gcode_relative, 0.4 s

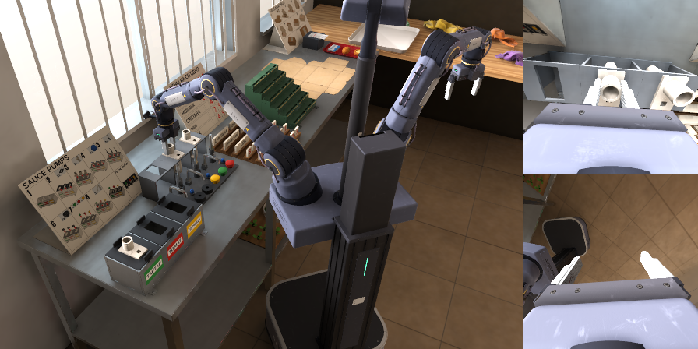R 182 -567 377, 0 0 -100, 0 -100 0, 110. L 505 540 133, 0 0 -100, 71 -71 0, 34. Base. Camera -1102 655 1232, 75 -24 -62, -30 -95 0

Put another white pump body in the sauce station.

T2 G91 G1 X-0.1 Y0.4 Z13.8 A0.0 B0.0 C0.0 S22.3
